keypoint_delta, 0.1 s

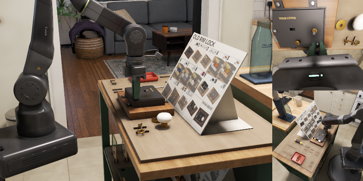R -11 455 1325, 0 100 0, 28 0 -96, 14. Base. Camera 542, -1 31 95, 100 2 0

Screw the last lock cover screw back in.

R501500500485501492513501508
